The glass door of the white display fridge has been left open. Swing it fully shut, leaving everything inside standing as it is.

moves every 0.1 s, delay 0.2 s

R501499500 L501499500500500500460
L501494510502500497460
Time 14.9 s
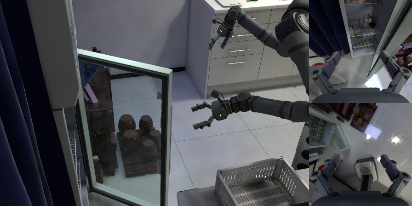C535 R583712688466594503573524564106e667689649 L537720538408540503502497600106e642667483

L500487525505500492460
L500479541508501487460
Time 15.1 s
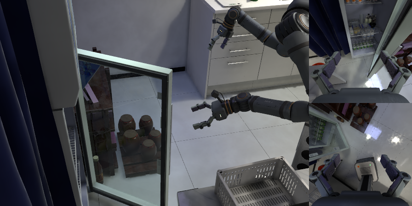C535 R583712688466594503573524564106e667689649 L537720538408540503502497600103e642667483

L500475551509502483460
L500473555510503482460
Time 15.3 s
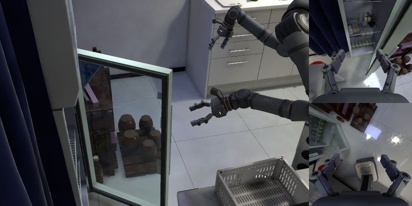C535 R583712688466594503573524564106e667689649 L537718542410544504501493600079e642668484

L499472557511503482460
L497471557511504483460
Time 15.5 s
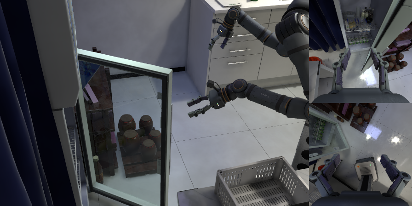C535 R583712688466594503573524564106e667689649 L536714551415552507501488599050e643672489

L495470557511504483472
L493469556510504483500
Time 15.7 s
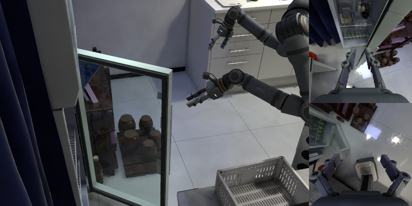C535 R583712688466594503573524564106e667689649 L536710560421560511501482598021e643679497

L491469555509503484500
L487470551508502485500
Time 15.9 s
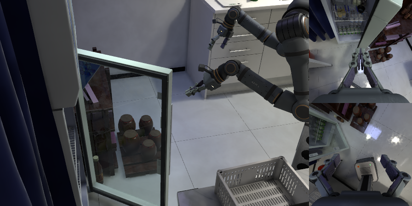C535 R583712688466594504573524564106e667689649 L535705569427566517501476597000e641685509

L483471546506501486500
R501499499 L477472538503499488500
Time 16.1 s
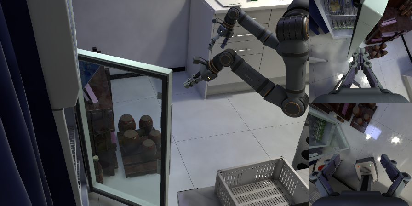C535 R583712688466594504573524564106e667689649 L532699581435573522499470595000e633692530

L471474530501497491500
L468477521498495493500
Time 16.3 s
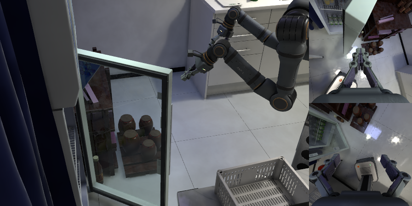C535 R583712688466594503573524564106e667689649 L529694588441577524497468595000e624693540

L468481514496493495500
L475485507496493497500
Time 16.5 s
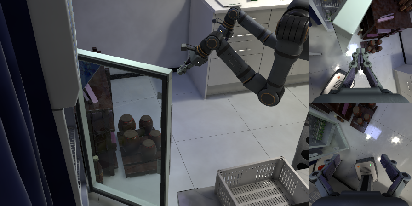C535 R583712688466594503573524564106e667689649 L525691591443579523494468595000e619692544

hold
L496496500499498500500
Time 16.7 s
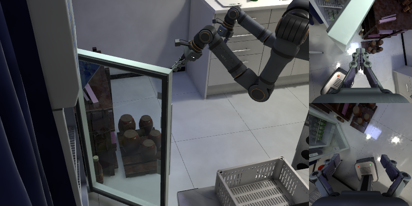C535 R583712688466594503573524564106e668689649 L519688594445582519489471595000e610691550

hold
L501499499
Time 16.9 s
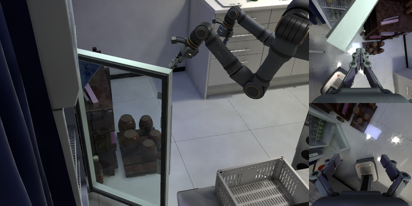C535 R582712688466594503573524564106e668689649 L516687594445582516486472595000e605689553

hold
L499499498
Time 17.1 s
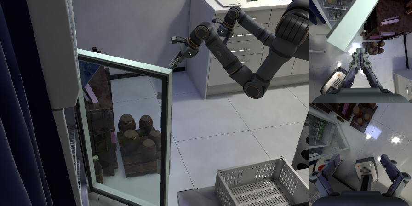C535 R583712688466594503573524564106e668689649 L517687594445582516486473595000e605689553

L496499491498498501500
L492499483496497502500
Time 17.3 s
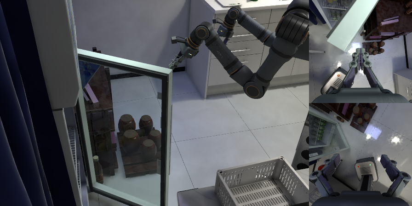C535 R583712688466594503573524564106e668689649 L517687594445582516486473595000e605689554

L489499475494496503500
L487499469493495503500
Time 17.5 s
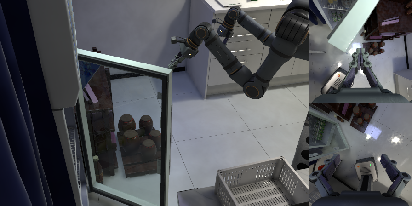C535 R583712688466594503573524564106e668689649 L515687592444582514485474595000e604689552

L484500462492494503500
L479500454490493504500
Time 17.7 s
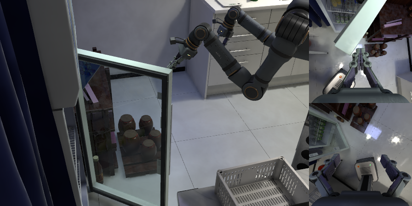C535 R583712688466594503573524564106e668689649 L514687589443582511484476596000e603689550

L474500447489492504500
L469499443489491504500
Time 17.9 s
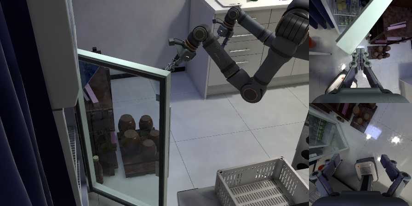C535 R583712688466594503573524564106e668689649 L511687583442581505481481596000e600689546

L465499442489491504500
L462499443489492503500
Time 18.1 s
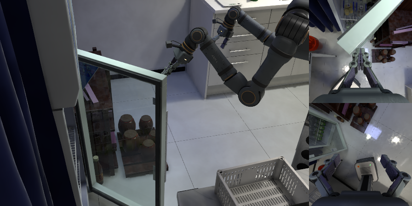C535 R583712688466594503573524564106e668689649 L507687574440580497477486596000e596689538

L460499446491492503500
L458499448492493502500
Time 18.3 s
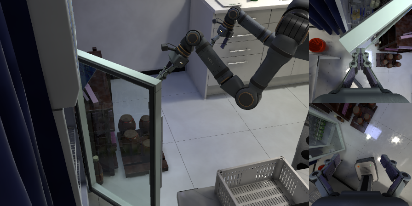C535 R583712688466594503573524564106e668689649 L501687565439578489472492596000e591686529

L455499449494493502500
L453499451495494502500
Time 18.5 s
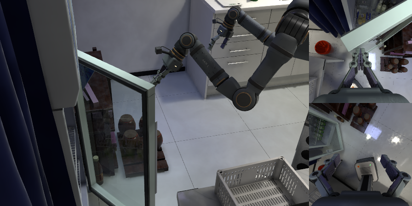C535 R583712688466594503573524564106e668689649 L492688554438576480467498594000e583681519

L451498453496495503500
L449498455497496503500
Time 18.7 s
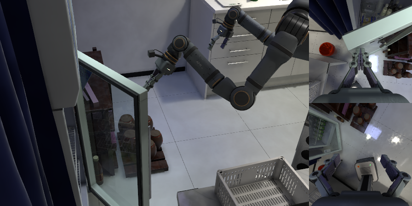C535 R583712688466594503573524564106e668689649 L486688547439576477464500593000e581679516

L447498458499497504500
L445499460500498505500
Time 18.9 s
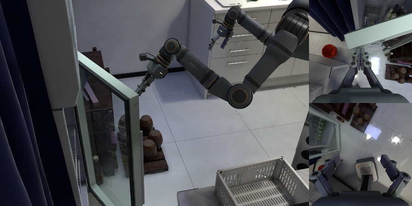C535 R583712688466594503573524564106e668689649 L478688539439574473462502592000e577674512

L444499463501499506500
L444500466502500507500
